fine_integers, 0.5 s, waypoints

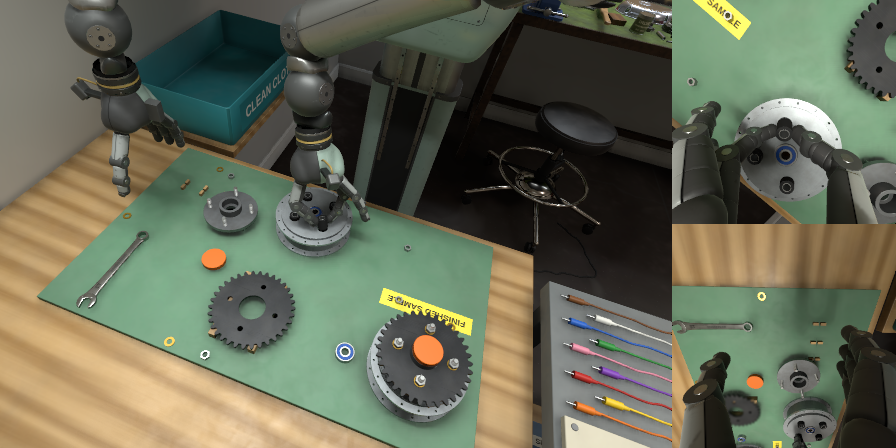R 467 -390 145, 0 0 -100, -100 -10 0, 126, tips 0 -74 145, 23 72 147, 0 72 147, -23 72 147. L 413 -68 88, 18 24 -95, 59 -80 -9, 13, tips 0 17 144, 23 -78 145, 0 -14 146, -23 -86 142. Base. Camera 869 65 626, -64 -15 -76, -34 94 10
46717,-38987,14499,23243,-21060,-24,12610,0,-7360,14491,2303,7164,14685,0,7214,14686,-2303,7181,14687,41275,-6809,8794,-28058,-8961,-3714,1343,0,1682,14404,2303,-7754,14536,0,-1432,14580,-2303,-8611,14190,0,0,0

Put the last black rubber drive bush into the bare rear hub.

46697,-38962,14517,23240,-21055,-12,12610,0,-7384,14511,2303,7175,14677,0,7224,14678,-2303,7191,14679,41098,-6981,8234,-28120,-8980,-3559,42,0,-2,13713,2303,-7716,14552,0,1245,13273,-2303,-8857,14022,0,-1,2
